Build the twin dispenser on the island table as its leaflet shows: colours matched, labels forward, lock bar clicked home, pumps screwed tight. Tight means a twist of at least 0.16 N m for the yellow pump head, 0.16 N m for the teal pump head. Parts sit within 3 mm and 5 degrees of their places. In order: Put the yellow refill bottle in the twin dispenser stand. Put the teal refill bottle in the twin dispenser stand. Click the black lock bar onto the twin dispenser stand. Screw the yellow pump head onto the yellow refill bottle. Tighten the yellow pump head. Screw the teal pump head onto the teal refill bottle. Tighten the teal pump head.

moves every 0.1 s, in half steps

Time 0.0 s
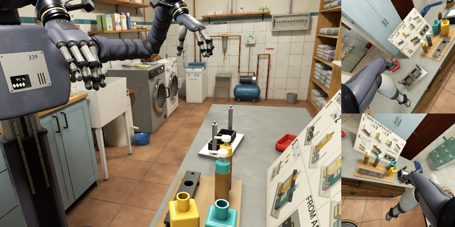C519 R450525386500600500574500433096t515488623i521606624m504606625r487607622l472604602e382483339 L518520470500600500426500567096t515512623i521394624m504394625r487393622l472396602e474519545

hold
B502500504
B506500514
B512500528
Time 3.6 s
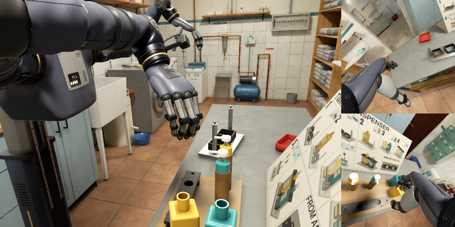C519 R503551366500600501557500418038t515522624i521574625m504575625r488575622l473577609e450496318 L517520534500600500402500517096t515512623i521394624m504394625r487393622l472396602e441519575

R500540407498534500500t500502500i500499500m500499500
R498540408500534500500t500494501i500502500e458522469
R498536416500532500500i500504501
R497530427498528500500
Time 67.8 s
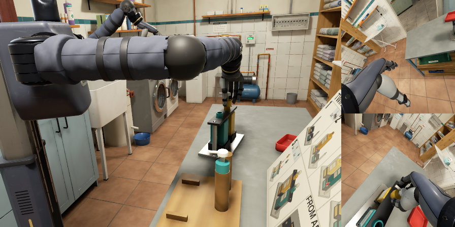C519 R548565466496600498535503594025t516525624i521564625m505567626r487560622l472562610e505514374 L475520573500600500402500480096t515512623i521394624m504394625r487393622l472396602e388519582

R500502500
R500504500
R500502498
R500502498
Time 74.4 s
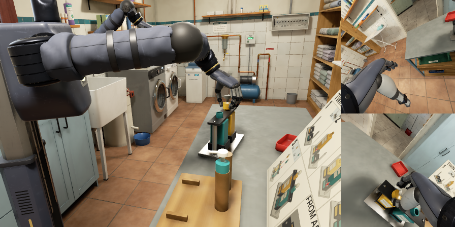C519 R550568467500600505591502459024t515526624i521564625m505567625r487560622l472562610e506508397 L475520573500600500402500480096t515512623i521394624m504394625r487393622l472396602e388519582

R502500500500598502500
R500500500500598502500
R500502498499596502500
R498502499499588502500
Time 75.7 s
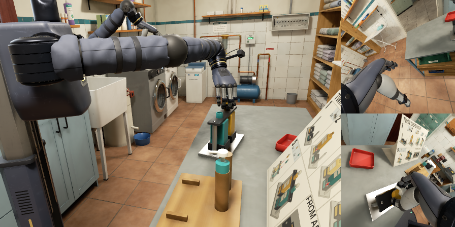C519 R551568466503600503517502402024t516526624i520565625m504567625r487560622l472562610e499514425 L475520572500600500402500480096t515512623i521394624m504394625r487393622l472396602e388519582

hold
hold
R499502502500498500500t501504499i500497499m500497499
R499502502502496500500t500499500i500501500m500499500
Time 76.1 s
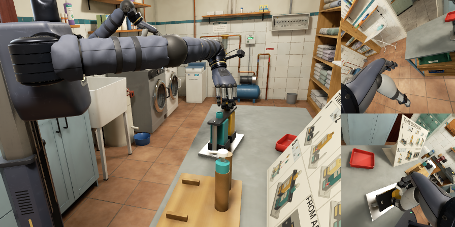C519 R551568466503600503518502402025t516526624i520565625m504567625r487560622l472562610e499514425 L475520572500600500402500480096t515512623i521394624m504394625r487393622l472396602e388519582

R500502502502494500500t500498500i500502500m500501500r500502500l500502500
R500502502500494500500t500497500i500503500m500503500r500503500l500503500
R500502502500494500500t500496500i500504500m500504500r500505500l500505500
R500500502500488500500t500492500i500510500m500508500r500510500l500510500
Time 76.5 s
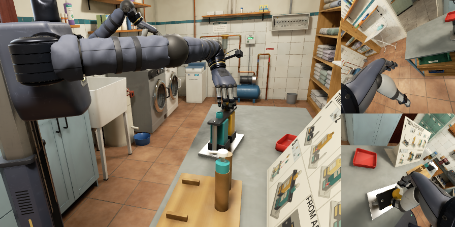C519 R551569467503600504523503403033t516523624i520569625m504572626r487564622l472566610e500514423 L475520573500600500402500480096t515512623i521394624m504394625r487393622l472396602e388519582

R500498500500456500500i500511500m500509500r500515500l500513500e516484457 Le502500500
R500498500498424500500t499494501i500507500r500511500l500513500
R498500499499406502500m500502500r500508500
R496500499499398502500e520476405
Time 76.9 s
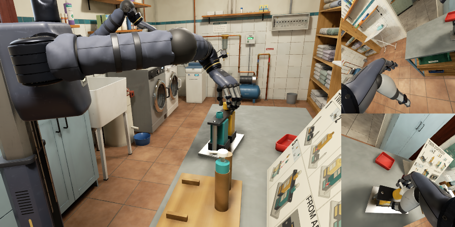C519 R550569467500600503574502433048t515516625i521578625m504579626r487578622l472580610e504511410 L475520573500600500402500480096t515512623i521394624m504394625r487393622l472396602e388519582

R496498501500396500500
R496498501500396500500e509480407
R496500501500396500500
R498498499500396500500
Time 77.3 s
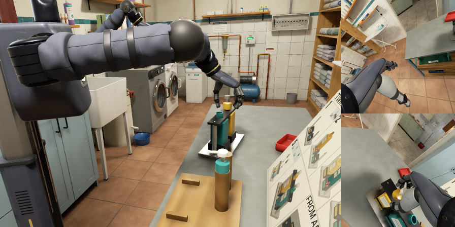C519 R549568468498600501600502506048t515515625i521578625m504578626r487579622l472581610e506507389 L475520573500600500402500480096t515512623i521394624m504394625r487393622l472396602e388520582

R497498497500398500500e495508421
R497500497500400500500e493502436
R500500498502408500500e493500454
R502498500502420500500
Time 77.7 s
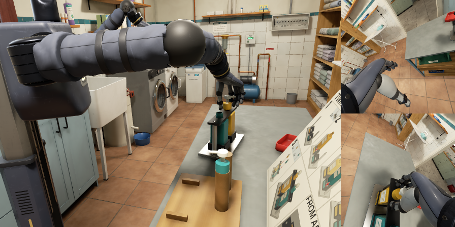C519 R549568467499600499570502571048t515515625i521578625m504578626r487579622l472581610e505507376 L475520572500600500402500480096t515512623i521394624m504394625r487393622l472396602e388520582

R502498500502426500500
R501500498502426500500
R501500498502426500500
R501498498500424500500e506558532
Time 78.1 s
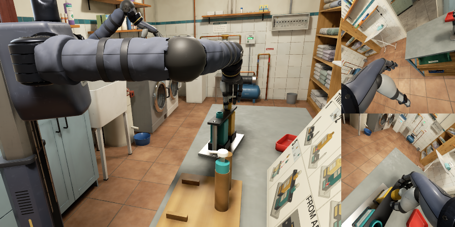C519 R549568466499600499522501598048t515515625i521578625m504578626r487579622l472581610e505515374 L475520572500600500402500480096t515512623i521394624m504394625r487393622l472396602e388519582

R501500498500416500500e505570556
R500502498500408500500
R500502498502410500500
R502500500500416498500
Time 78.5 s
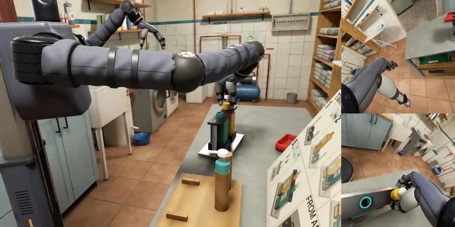C519 R549568466499600500457500590048t515515625i521578625m504578626r487579622l472581610e506524389 L475520573500600500402500480096t515512623i521394624m504394625r487393622l472396602e388519582

R500498500500430498500
R500498500500462498500
hold
hold
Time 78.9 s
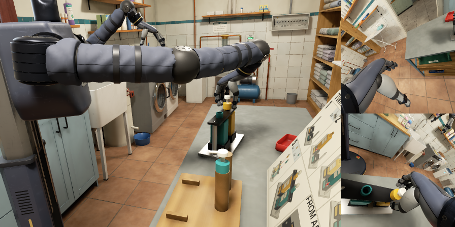C519 R549568466500600500436500577048t515515625i521578625m504578626r487579622l472581610e505522403 L475520573500600500402500480096t515512623i521394624m504394625r487393622l472396602e388519582

hold
hold
R500498500
hold
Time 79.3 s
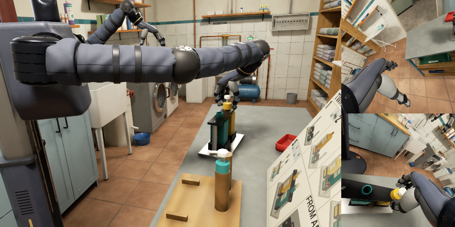C519 R549568466501600500436501577048t515515625i521578625m504578626r487579622l472581610e505521403 L475520573500600500402500480096t515512623i521394624m504394625r487393622l472396602e388519582

hold
hold
R500498498500498500500t500509500i500493500m500493500r500493500l501495500
R500498500500494500500t500514500i500488500m500488500r500488500l501490500
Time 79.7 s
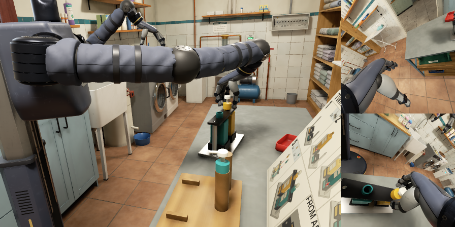C519 R549568466501600500435501576040t515519625i520575626m504575626r487575622l472578610e505521403 L475520572500600500402500480096t515512623i521394624m504394625r487393622l472396602e388519582

R500500500500494500500t500509500i501488500m500488500r500488500l500490500
R500500500500494500500t500506500i500494500m500494500r500494500l500491499
R500500500500498500500t500503499i500499500m500500499r500495500
R500500500500504500500t501510497i500498499m500500499l500495500
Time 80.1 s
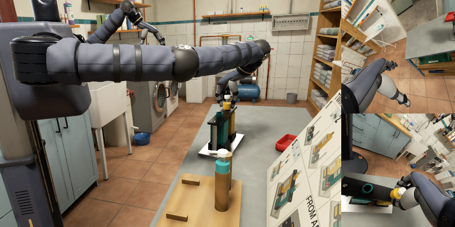C519 R549568466501600500433501575027t515525625i521568626m504568625r487565622l473567609e505521405 L475520573500600500402500480096t515512623i521394624m504394625r487393622l472396602e388519582

R500500498500506500500t501514496i500495498m500499499
R500500500500512500500t501514496i500493498m500497499
R500500502500538500500i500492498m500496499r500499500
R499500502500564500500e506516406
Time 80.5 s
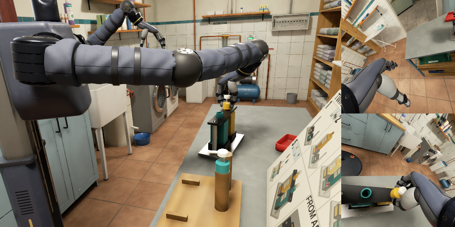C519 R549568466501600499451501587025t515528624i522568625m504567625r487563622l472565609e506523398 L475520573500600500402500480096t515512623i521394624m504394625r487393622l472396602e388519582

R498500500500578500500i499492498
R498500500502586500500
R499500502502590500500
R499500504502588501500e494476440
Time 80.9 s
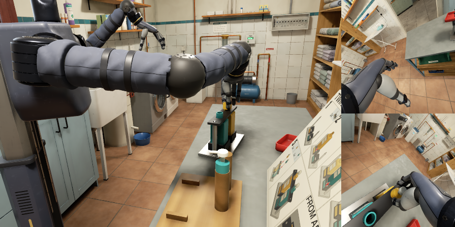C519 R549568466500600499514501599025t514527624i521568625m503567625r487563622l472565609e505524378 L475520572500600500402500480096t515512623i521394624m504394625r487393622l472396602e388519582

R501500504500582502500
R501500504500580500500e497480480
R501500504500582500500
R501500504500582500500t503513497m501497499
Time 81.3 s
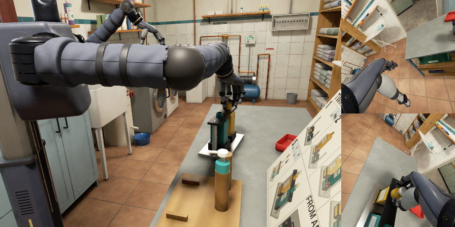C519 R549568466500600499568501573025t514527624i521568625m503567625r487563622l472565609e505519373 L475520572500600500402500480096t515512623i521394624m504394625r487393622l472396602e388519582

R502500501500588500500
R502500501500598500500
R505500503500604500500
R504500501498606500500e506496587
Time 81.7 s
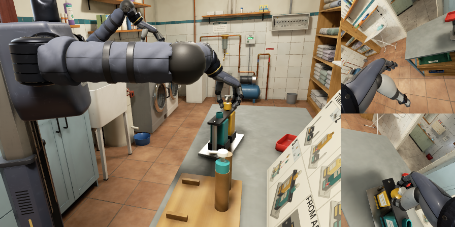C519 R550568466499600501600501508025t514527624i521567625m504567625r487563622l472565609e506518382 L475520572500600500402500480096t515512623i521394624m504394625r487393622l472396602e388519582

R504500501498608500500
R504500501498608500500e496498602
R502500500498610500500
R501502498497610503500e479502610
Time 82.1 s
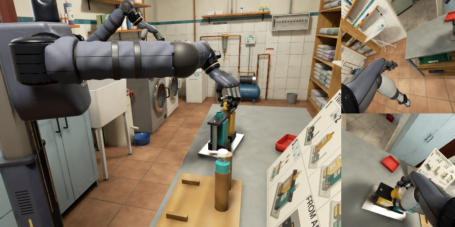C519 R550568466500600501574501433025t514527624i521567625m504567625r487563622l472565609e505518403 L475520573500600500402500480096t515512623i521394624m504394625r487393622l472396602e388520582

R501502498499602502500t505514497e476484605
R500500498498594500500
R499498496498580500500
R499500496499548502500
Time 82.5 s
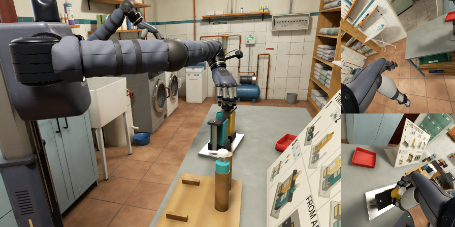C519 R550568466500600501520500402025t515527624i521567625m504567625r487563622l472565609e499517424 L475520573500600500402500480096t515512623i521394624m504394625r487393622l472396602e388519582

hold
hold
Rt504513497
R500500498500498502500t502506499i500497500m500499500
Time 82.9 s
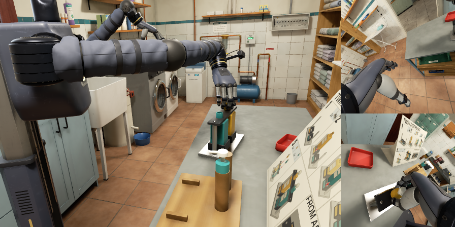C519 R550568466500600500518500402025t515527625i521567625m504567625r487563622l472565609e498517427 L475520573500600500402500480096t515512623i521394624m504394625r487393622l472396602e388519582

R500500498500496502500t499500500i500501500m500501500
R500500498500496502500t500498500i500502500m500502500r500502500l500502500
R500500498500494502500t500497500i500503500m500503500r500504500l500504500
R500500498500494502500t500497500i500504500m500504500r500505500l500505500
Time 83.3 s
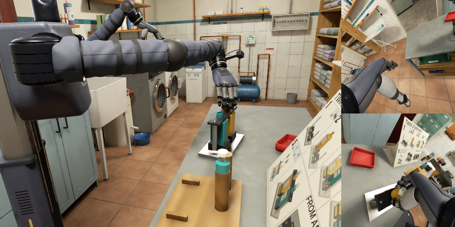C519 R550568466500600501522501402031t515524625i521570625m504570625r487565622l472567609e499517425 L475520573500600500402500480096t515512623i521394624m504394625r487393622l472396602e388519582

R500500498500494502500t500491500i500508500m500508500r500513500l500513500
R498500500500494502500m500507500l500512500
R498500500500494500500r500509500
R498500500500494500500
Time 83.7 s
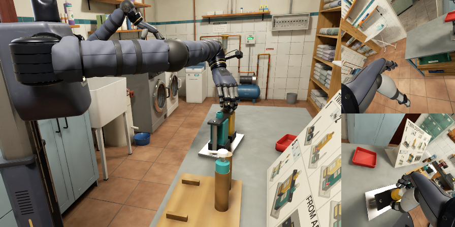C519 R550568466500600501526501404046t514516625i521577625m504577625r487577622l472580610e500517424 L475520573500600500402500480096t515512623i521394624m504394625r487393622l472396602e388519582

R500500500500488500500e505494486
R500500500500458500500
R500500500500424500500e527484424 Le498500500
R500500498500406500500
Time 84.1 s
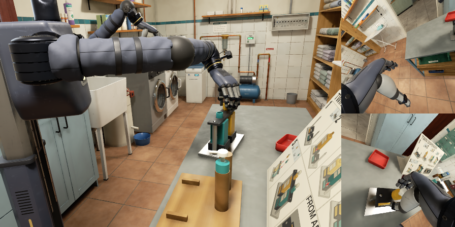C519 R550568466500600500563500422047t515516625i521578625m504577625r487578622l472580609e503515414 L475521573500600500402500480096t515512623i521394624m504394625r487393622l472396602e388520582

R498498499500400500500
R496498501500398500500e515486402
R497500503500398502500
R496502501500398502500e502492407 Le498500500
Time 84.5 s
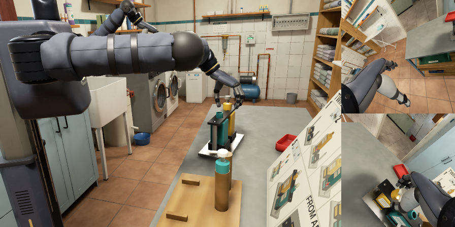C519 R550568467499600499599501489047t515516625i521578625m504577625r487578622l472580609e507512393 L475520573500600500402500480096t515512623i521394624m504394625r487393622l472396602e388519582

R498502500502396501500
R498498499502396501500
R498498499502398500500e490498434 Le502498500
R500500498502408500500
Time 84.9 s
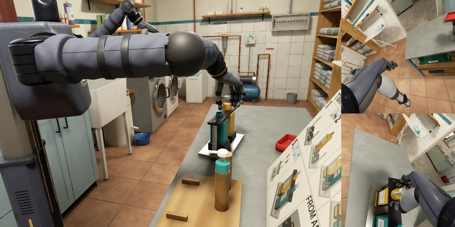C519 R549568466500600498578501562047t515516625i521578625m504577625r487578622l472580609e505512376 L475520572500600500402500480096t515512623i521394624m504394625r487393622l472396602e388519582

R502498500502418501500
R500500500502422501500
R502500500502424501500
R501500498502424501500
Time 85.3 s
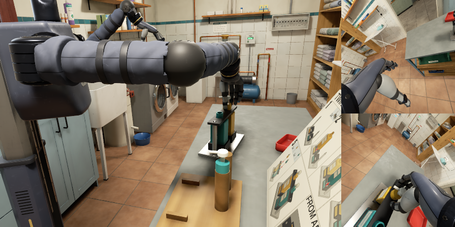C519 R549568466500600499530501595047t515516625i521578625m504577625r487578622l472580609e505517373 L475520572500600500402500480096t515512623i521394624m504394625r487393622l472396602e388519582

R500500500502420500500e503546536
R500500500500410500500
R500502498500406500500
R500500498500412500500
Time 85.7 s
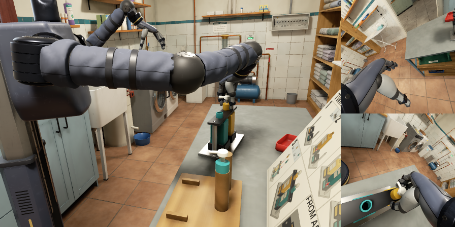C519 R549568466500600500465500594047t515516625i521578625m504577625r487578622l472580609e506524386 L475520573500600500402500480096t515512623i521394624m504394625r487393622l472396602e388519582

R501500498500418500500
R500498500500444500500
R498498500498478499500
R499500496498496499500
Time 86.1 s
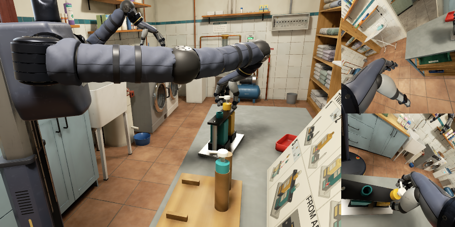C519 R549568466499600500436499577047t515516625i521578625m504577625r487578622l472580609e505522403 L475520573500600500402500480096t515512623i521394624m504394625r487393622l472396602e388519582

R501500496
hold
Rt500503500i500498500m500498500r500498500l500499500
R500500502500498500500t500511500i500490500m500490500r500489500l500491500
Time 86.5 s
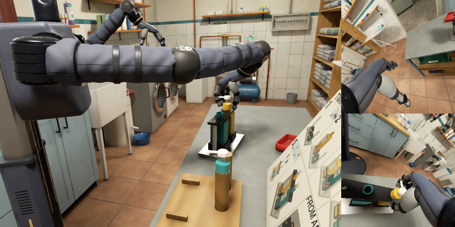C519 R549568466499600500436499577045t515517625i521577625m504576625r487577622l472579609e505522403 L475520573500600500402500480096t515512623i521394624m504394625r487393622l472396602e388519582

R500500500500496500500t500513500i500488500m500488500r500487500l500489500
R500498498500494500500t500502500i500497500m500498500r500494500l500493500
R500498498500494500500t501506498i500498499m500499499r501496499l500494500
R500500500t501510497i500497499m500500499
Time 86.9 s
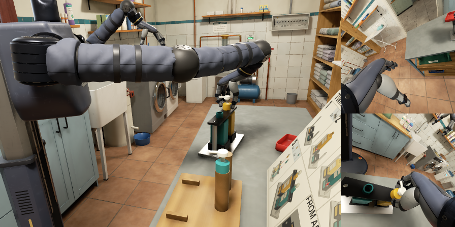C519 R549568465499600500433499574029t515525624i521569625m504570625r488567622l472569610e505521405 L475520572500600500402500480096t515512623i521394624m504394625r487393622l472396602e388519582

R500500500500502500500t501515497i500493499m500496499r500497500
R498498500500506500500t501512498
R498498500500508500500
R500500502500528498500i500494498r500499500l500499500
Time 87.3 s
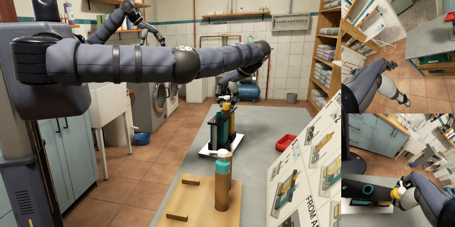C519 R549568466500600500438500579026t515527624i521568625m504568625r487564622l472567610e505521403 L475520572500600500402500480096t515512623i521394624m504394625r487393622l472396602e388519582

R499500502500556500500t501509498i499495499
R496500501502574500500e501516393
R498500500502584500500t502507498i499497499
R499500502502590501500t502508498i500496499
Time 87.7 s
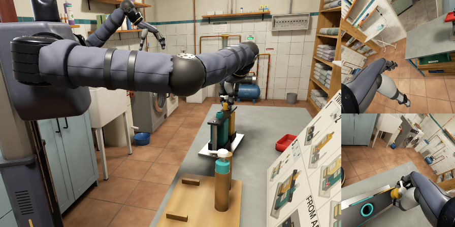C519 R549568466500600499491501600026t514527624i521568625m504568625r487564622l472566610e506524383 L475520572500600500402500480096t515512623i521394624m504394625r487393622l472396602e388519582

R499500504502590501500t503509498i500495499
R499500504502584500500t503511497e495470452
R499500504500580500500i499494499m500497499
R499500504500580500500e501480496
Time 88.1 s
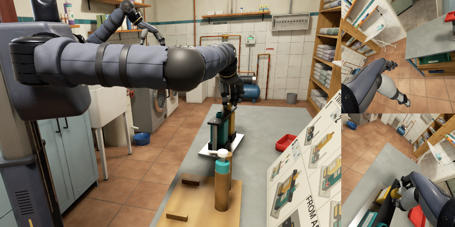C519 R549568466500600500552500585026t514527624i521567625m504568625r487564622l472566610e504519373 L475520572500600500402500480096t515512623i521394624m504394625r487393622l472396602e388519582

R501500504500582500500t503512497m500496499r500499500l501499500
R503500503500586500500
R503500505500596500500
R505500505500602500500
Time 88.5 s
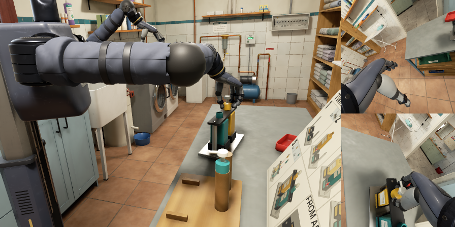C519 R549568466500600500594500533025t514527624i521567625m504567625r487563622l473565610e506518377 L475520572500600500402500480096t515512623i521394624m504394625r487393622l472396602e388519582

R505500503500606500500e508496586
R507500502498608500500
R507500502498608500500
R504500501498608500500e490508611
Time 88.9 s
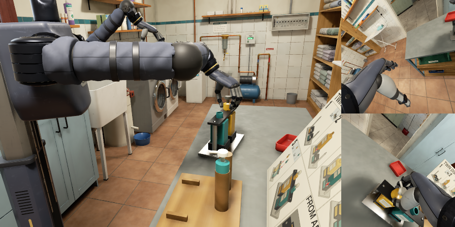C519 R550569467501600501589500455025t513526624i520567625m504567625r487563622l473565610e506518396 L475520572500600500402500480096t515512623i521394624m504394625r487393622l472396602e388519582

R504500501498610500500e482500613
R502502500496604501500e475492611
R502500500496592501500e468490600
R502500500499582502500
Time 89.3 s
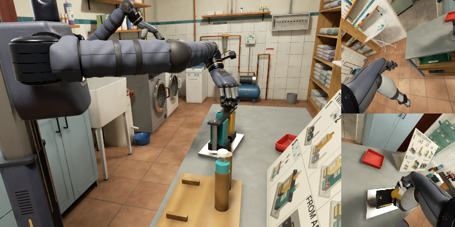C519 R551569466501600500536499407025t513527624i520567625m504568625r487563622l473565610e502517419 L475520573500600500402500480096t515512623i521394624m504394625r487393622l472396602e388519582

R501500498500560502500
R498500499500530502500t505512498
R498500499
hold
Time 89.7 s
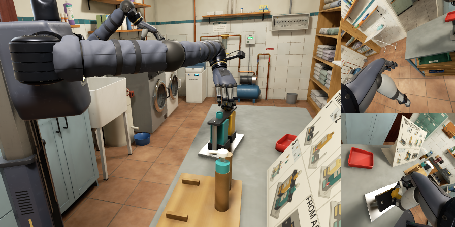C519 R551569466501600500517500401025t514528624i520567625m504568625r487563622l473565610e498518428 L475520573500600500402500480096t515512623i521394624m504394625r487393622l472396602e388519582

hold
R500500498499498502500t502506499i500497499m500497499
R500500498499496502500t499500500i500499500m500499500
R500500498500494502500t500498500i500501500m500502500r500502500l500502500
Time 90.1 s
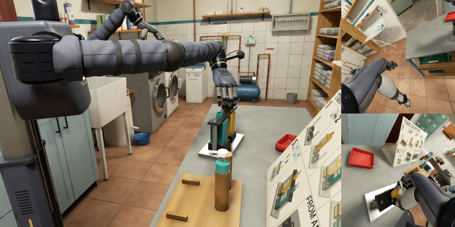C519 R551568466501600499519499402027t514527625i521568625m503569625r487563622l473565610e498518428 L475520573500600500402500480096t515512623i521394624m504394625r487393622l472396602e388519582

R500500498500494502500t500497500i500503500m500503500r500503500l500503500
R498502500500494502500t501497500i500504500m500504500r500505500l500505500
R498502500500490500500t501492500i500508500m500508500r500511500l500512500
R498500500498462500500t501491500i500508500r500511500l500513500e518494457
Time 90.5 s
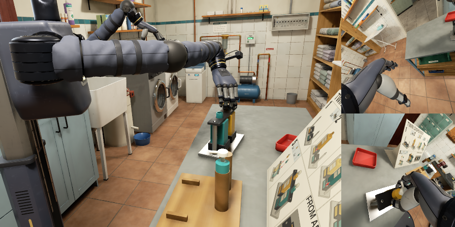C519 R551569467501600500529499404038t515521625i521574625m503575625r487571622l473574610e499518425 L475520573500600500402500480096t515512623i521394624m504394625r487393622l472396602e388519582

R498500499499432502500r500510500
R498500499500416502500e531486414
R498498499502410501500t500499500m501500500
R496498499500408500500e521482407
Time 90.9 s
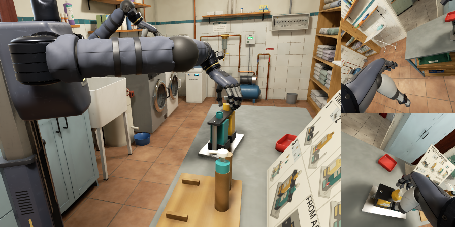C519 R550569466500600500581500441047t515516625i521578625m504578625r487578622l473581610e505515407 L475520572500600500402500480096t515512623i521394624m504394625r487393622l472396602e388519582

R496500501500406500500
R496500501500406502500
R498500499500406502500e501494409
R500500498502406501500
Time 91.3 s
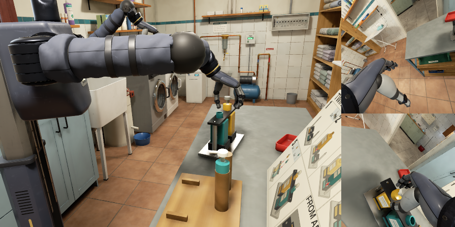C519 R550569466500600499600500509047t515516625i521578625m504578625r487579622l473581610e507513388 L475520573500600500402500480096t515512623i521394624m504394625r487393622l472396602e388519582

R500500498502406501500
R500500498500410502500e493504438
R502498500502414500500e493496454
R502498500502420500500
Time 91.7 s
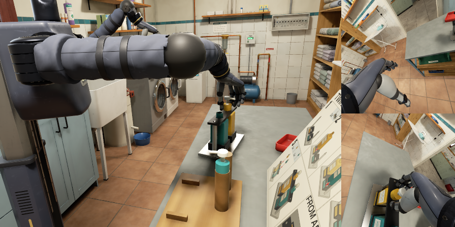C519 R550569466501600499571500570047t515516625i521578625m504578625r487579622l473581610e505513374 L475520573500600500402500480096t515512623i521394624m504394625r487393622l472396602e388519582

R502500500500424502500
R504500499500424502500
R504500499502422501500
R502500500502422500500
